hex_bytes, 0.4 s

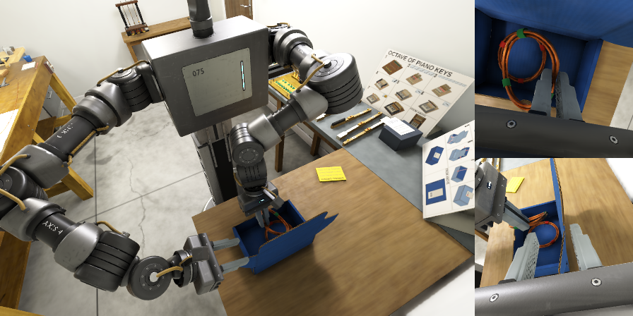R -52 546 201, 78 50 38, 43 2 -90, 41. L 18 640 324, 13 96 -26, -90 0 -43, 8. Base. Camera 1632, -7 73 68, 99 10 0

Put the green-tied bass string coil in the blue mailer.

800800800800800800A197CB7ED8AC800800800FFF800800800
